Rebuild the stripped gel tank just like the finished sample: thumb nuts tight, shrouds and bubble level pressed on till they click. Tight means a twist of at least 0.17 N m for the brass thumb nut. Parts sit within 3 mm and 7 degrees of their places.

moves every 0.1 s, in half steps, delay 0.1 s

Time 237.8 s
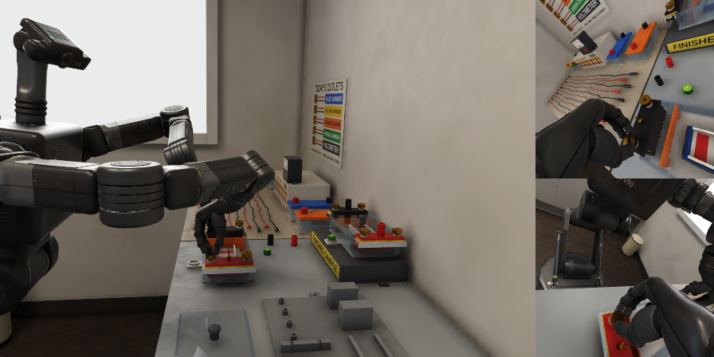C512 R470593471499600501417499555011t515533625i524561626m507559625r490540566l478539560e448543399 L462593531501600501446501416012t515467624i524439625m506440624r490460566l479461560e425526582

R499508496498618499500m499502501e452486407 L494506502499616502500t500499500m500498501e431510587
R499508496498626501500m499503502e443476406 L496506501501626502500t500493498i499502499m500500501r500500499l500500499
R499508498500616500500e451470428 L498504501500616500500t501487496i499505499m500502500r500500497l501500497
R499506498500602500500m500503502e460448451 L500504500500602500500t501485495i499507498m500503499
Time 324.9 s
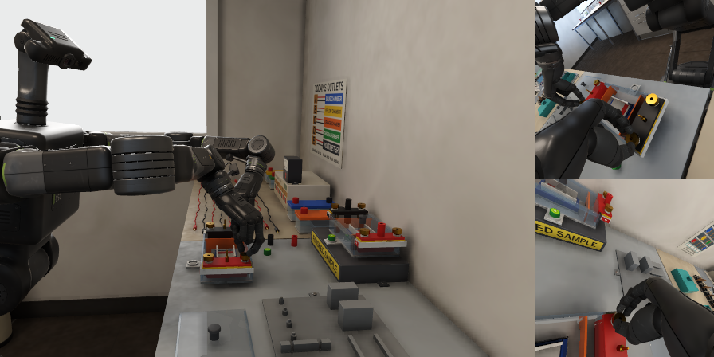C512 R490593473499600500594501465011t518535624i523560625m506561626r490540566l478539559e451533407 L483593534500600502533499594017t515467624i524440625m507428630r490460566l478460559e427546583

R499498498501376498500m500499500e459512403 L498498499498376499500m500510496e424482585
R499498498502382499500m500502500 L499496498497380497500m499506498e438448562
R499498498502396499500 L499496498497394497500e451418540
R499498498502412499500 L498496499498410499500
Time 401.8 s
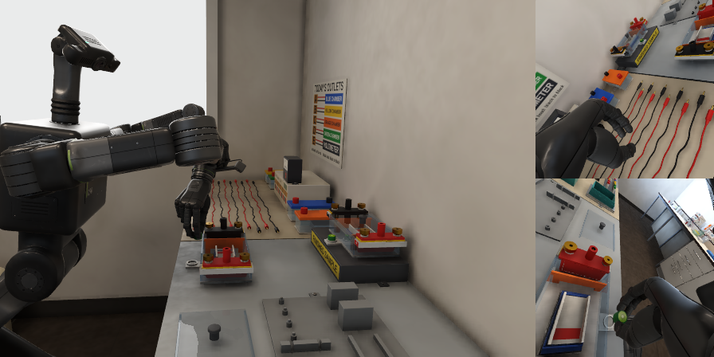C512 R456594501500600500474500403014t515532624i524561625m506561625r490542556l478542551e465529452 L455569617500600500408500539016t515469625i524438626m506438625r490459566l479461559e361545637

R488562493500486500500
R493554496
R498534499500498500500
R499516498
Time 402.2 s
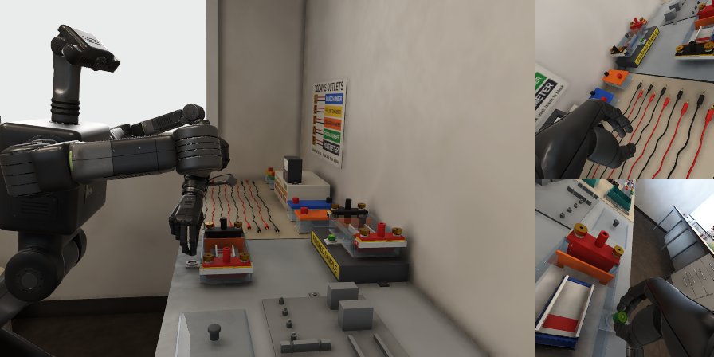C512 R454605499500600500487500401014t515532624i524561625m506561625r490542556l478542551e465534454 L455569617500600500408500539016t515469625i524438626m506438625r490459566l479461559e361545637

R499502498
hold
hold
R499500498
R499504496
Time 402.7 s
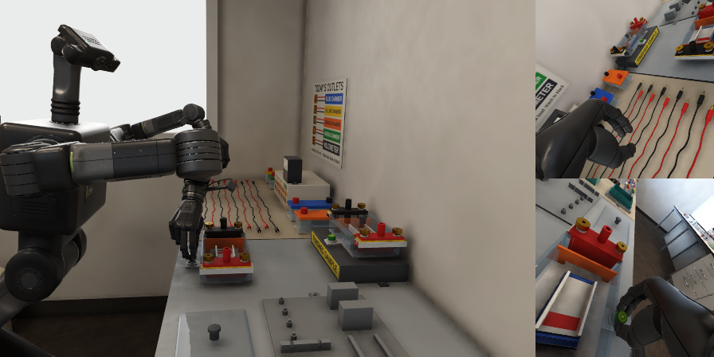C512 R454608499500600500487500401014t515532624i524561625m506561625r490542556l478542551e465535454 L455569617500600500408500539016t515469625i524438626m506438625r490459566l479461559e361545637

R499508496
R498508499
R498506499t500514496m500493497r500501500
R498506499
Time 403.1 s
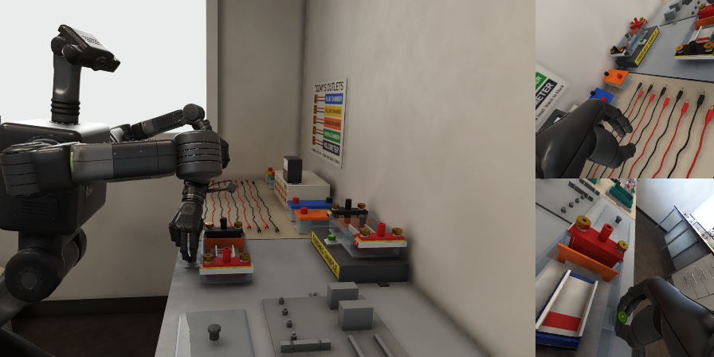C512 R454609499500600500487500401014t515532624i524561625m506561625r490542556l478542551e465536454 L455569617500600500408500539016t515469625i524438626m506438625r490459566l479461559e361545637

hold
hold
R499498498
hold
hold
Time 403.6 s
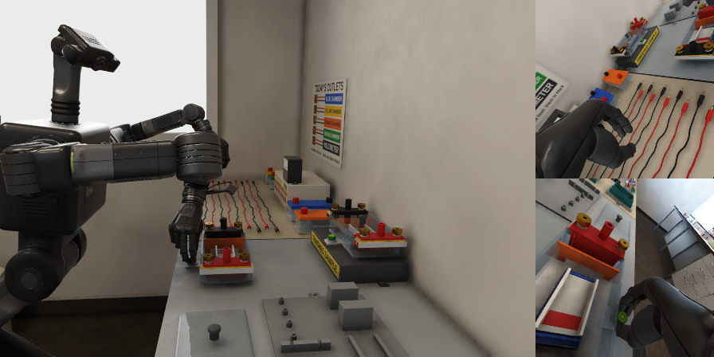C512 R454610499500600500487500401014t514532624i524561625m507561625r490543556l478542551e465537454 L455569617500600500408500539016t515469625i524438626m506438625r490459566l479461559e361545637

Rt501507498i499496499m500497499
Rt501500500i500500501m500499500
Rt500499500i500501500m500501500
Rt500498500i500501500m500502500
Rt500498500i500502499m500502500
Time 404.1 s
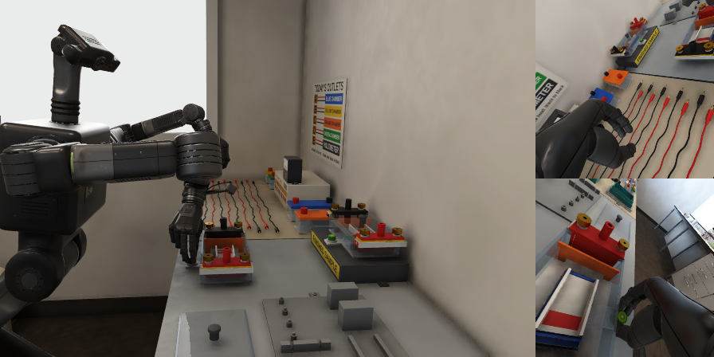C512 R454610499500600500487500401016t515530624i524562626m507562625r490543556l478542551e465537454 L455569617500600500408500539016t515469625i524438626m506438625r490459566l479461559e361545637

Rt500498500i500503500m500503500
Rt500496500i500504500m500504500
Rt500497500i500504500m500504500r500499502l500499501
Rr500498504l500499503
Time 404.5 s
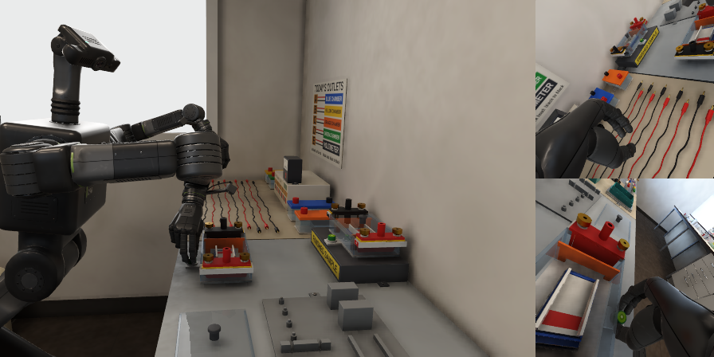C512 R454610499500600500487500401022t515528624i524565625m507565625r490543556l478542551e465537454 L455569617500600500408500539016t515469625i524438626m506438625r490459566l479461559e361545637

Ri500502500r500498507
R499492496l501499506
R498480494l501500504
R498474484r500500502l500500503
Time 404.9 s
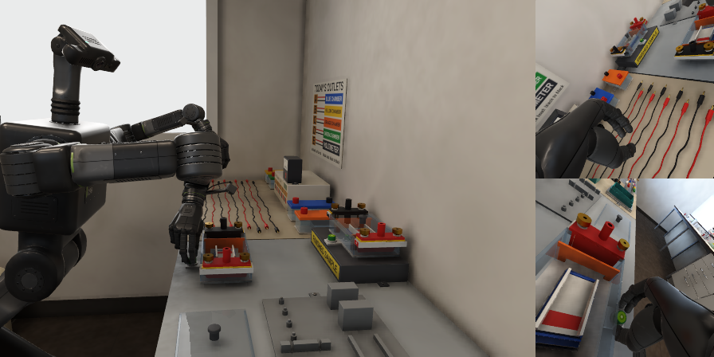C512 R454610499500600500487500401027t514526624i524568625m507568625r490541562l478540555e465537454 L455569617500600500408500539016t515469625i524438626m506438625r490459566l479461559e361545637

R494480471r500500502l500500502
R492492465
R495502474r500500502
R499510488r500499501
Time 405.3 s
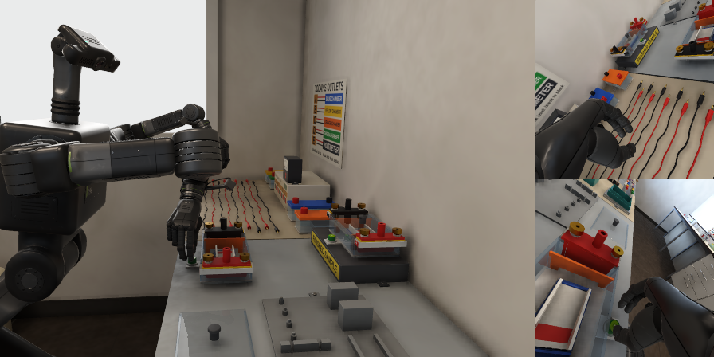C512 R453606495500600500487500401027t514526624i524568625m507568625r490541565l478540558e466535450 L455569617500600500408500539016t515469625i524438626m506438625r490459566l479461559e361545637

R499514496l501499501
R499518498e500506508
R498522499
R499526496t500499501
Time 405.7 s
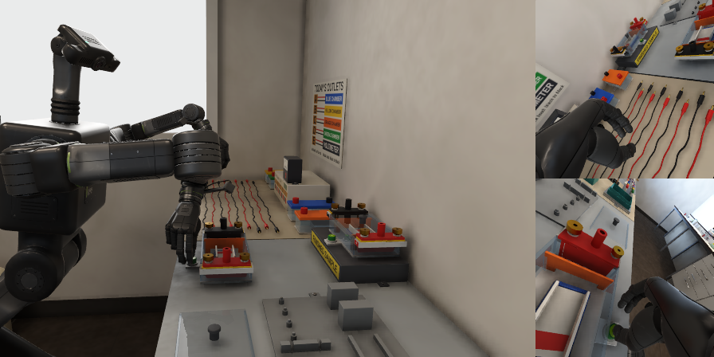C512 R453608494500600500487501401027t515526624i524568625m507568625r490540566l479539559e466535449 L455569617500600500408500539016t515469625i524438626m506438625r490459566l479461559e361545637

R499526496
R500516494t501497502
R500504494t501496502
R501492498
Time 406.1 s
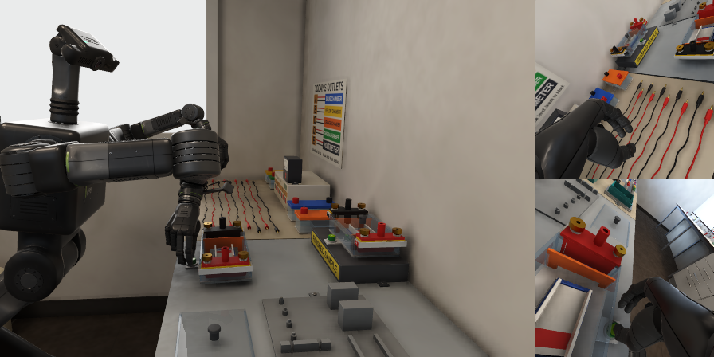C512 R453609494501600502487502401025t515528623i524568625m507568625r490540566l479539560e466535448 L455569617500600500408500539016t515469625i524438626m506438625r490459566l479461559e361545637

R501486502t501496502
R502486516
R502490531t500500499
R503496532t499502499
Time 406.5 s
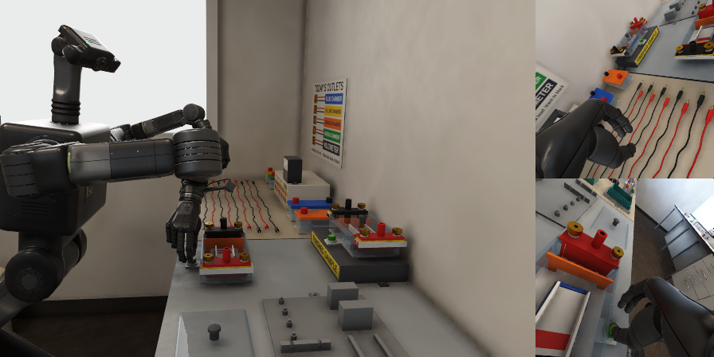C512 R453607495500600500487500401030t516523626i524568625m507568625r490540566l479539560e466535449 L455569617500600500408500539016t515469625i524438626m506438625r490459566l479461559e361545637

R501500520
hold
hold
R499498496
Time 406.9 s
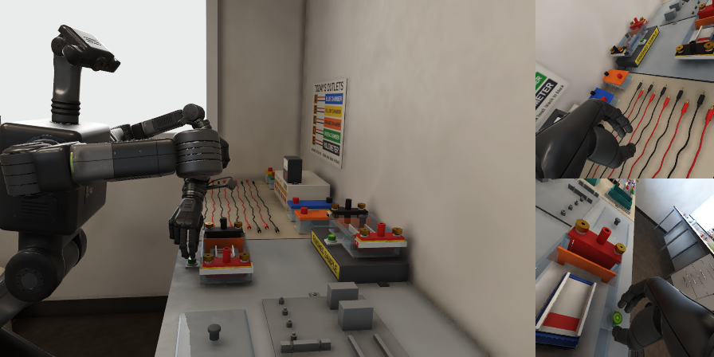C512 R454607499500600500487500401028t515525625i524568625m507568625r490540566l479539560e465535454 L455569617500600500408500539016t515469625i524438626m506438625r490459566l479461559e361545637

hold
hold
R499512498t500506500i500495500m500495500
R499522496
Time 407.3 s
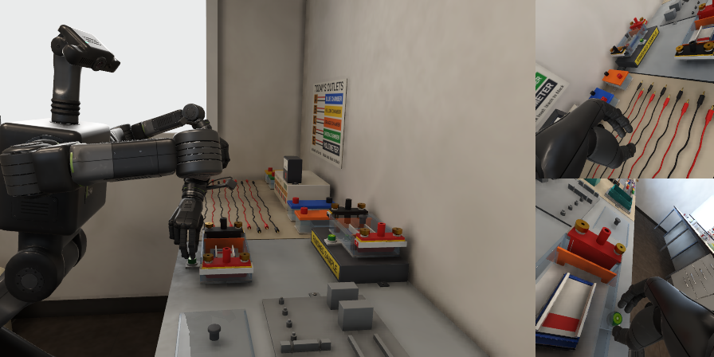C512 R454607499500600500487500401028t515525625i524568625m507568625r490540566l479539560e465535454 L455569617500600500408500539016t515469625i524438626m506438625r490459566l479461559e361545637

R497522497t500506500i500495500m500495500e500506506
R498510499t500506500i500495500m500495500e499498504
R499502498t500501500i500499500m500499500
Rt501504498i500498499m500498499r500501499l500500499
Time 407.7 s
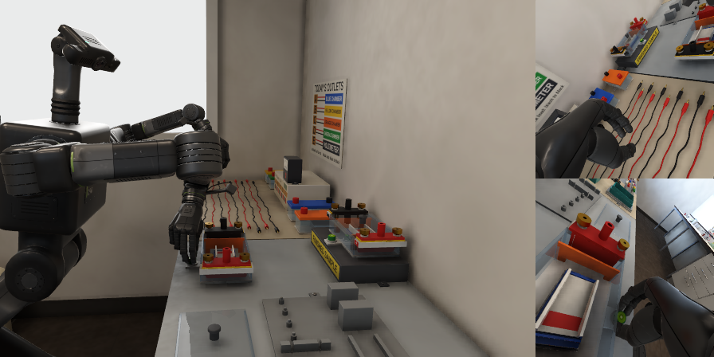C512 R454610499500600500487500401016t515531625i524562626m507562626r490540566l479539560e465536454 L455569617500600500408500539016t515469625i524438626m506438625r490459566l479461559e361545637

Rr500500497l500500498
Rt501507498i499497499m500496499l500500497
Rr500500497
hold
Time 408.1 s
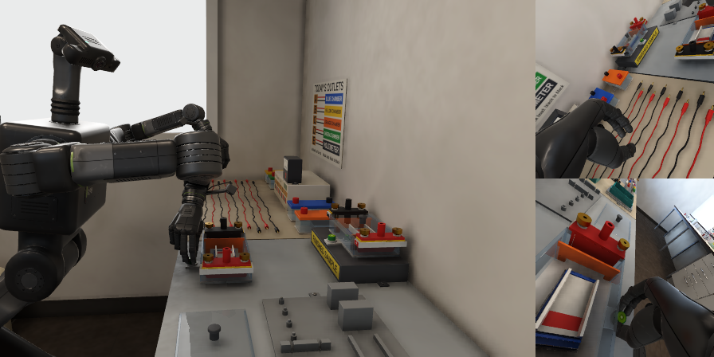C512 R454610499500600500487500401015t515531624i524562625m507562625r490540563l479539557e465537454 L455569617500600500408500539016t515469625i524438626m506438625r490459566l479461559e361545637

Rr500501498l500501498
R499496498
R499494498
R499490498
R499486498
